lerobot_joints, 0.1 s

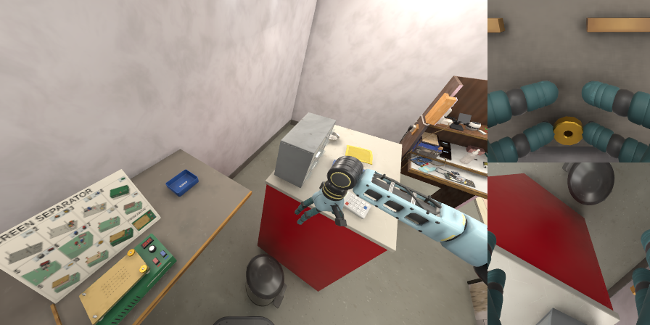R joints 47 61 -56 115 70 -94 -42, 418 -256 255, 0 0 -100, 0 100 0, 112, tips 19 -66 131, 19 66 131, -19 66 131, -19 -66 131. L joints -27 31 67 45 42 -69 -30, 2 671 3, 2 -1 -100, -61 -79 0, 15, tips 19 16 108, 19 -15 107, -19 -18 109, -19 18 109. Torso joints 920. Base. Head 0 43. Camera 134 1 776, 73 0 -68, 0 -100 0
{"right_j1.pos": 46.8, "right_j2.pos": 60.9, "right_j3.pos": -55.8, "right_j4.pos": 115.5, "right_j5.pos": 70.2, "right_j6.pos": -93.8, "right_j7.pos": -42.3, "right_grip.pos": 100, "right_thumb_x.pos": 18.6, "right_thumb_y.pos": -65.9, "right_thumb_z.pos": 131.1, "right_index_x.pos": 18.6, "right_index_y.pos": 65.8, "right_index_z.pos": 131.2, "right_middle_x.pos": -18.6, "right_middle_y.pos": 65.8, "right_middle_z.pos": 131.2, "right_ring_x.pos": -18.6, "right_ring_y.pos": -65.8, "right_ring_z.pos": 131.2, "left_j1.pos": -27.2, "left_j2.pos": 31.0, "left_j3.pos": 66.6, "left_j4.pos": 44.9, "left_j5.pos": 41.5, "left_j6.pos": -68.6, "left_j7.pos": -30.2, "left_grip.pos": 13, "left_thumb_x.pos": 18.6, "left_thumb_y.pos": 16.1, "left_thumb_z.pos": 107.6, "left_index_x.pos": 18.6, "left_index_y.pos": -14.8, "left_index_z.pos": 107.2, "left_middle_x.pos": -18.6, "left_middle_y.pos": -18.3, "left_middle_z.pos": 108.9, "left_ring_x.pos": -18.6, "left_ring_y.pos": 18.1, "left_ring_z.pos": 108.9, "t1.pos": 920.5, "forward.pos": 0.0, "left.pos": 0.0, "turn_left.pos": 0.0, "pan.pos": 0.0, "tilt.pos": 43.0}

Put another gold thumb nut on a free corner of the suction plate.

{"right_j1.pos": 46.8, "right_j2.pos": 60.9, "right_j3.pos": -55.8, "right_j4.pos": 115.5, "right_j5.pos": 70.2, "right_j6.pos": -93.8, "right_j7.pos": -42.4, "right_grip.pos": 100, "right_thumb_x.pos": 18.6, "right_thumb_y.pos": -65.8, "right_thumb_z.pos": 131.2, "right_index_x.pos": 18.6, "right_index_y.pos": 65.7, "right_index_z.pos": 131.2, "right_middle_x.pos": -18.6, "right_middle_y.pos": 65.7, "right_middle_z.pos": 131.2, "right_ring_x.pos": -18.6, "right_ring_y.pos": -65.7, "right_ring_z.pos": 131.2, "left_j1.pos": -29.7, "left_j2.pos": 28.7, "left_j3.pos": 67.6, "left_j4.pos": 52.5, "left_j5.pos": 41.7, "left_j6.pos": -72.5, "left_j7.pos": -27.4, "left_grip.pos": 14, "left_thumb_x.pos": 18.6, "left_thumb_y.pos": 16.7, "left_thumb_z.pos": 108.0, "left_index_x.pos": 18.6, "left_index_y.pos": -14.9, "left_index_z.pos": 107.2, "left_middle_x.pos": -18.6, "left_middle_y.pos": -14.9, "left_middle_z.pos": 107.0, "left_ring_x.pos": -18.6, "left_ring_y.pos": 14.3, "left_ring_z.pos": 106.9, "t1.pos": 920.5, "forward.pos": 0.0, "left.pos": 0.0, "turn_left.pos": 0.0, "pan.pos": 0.0, "tilt.pos": 43.0}
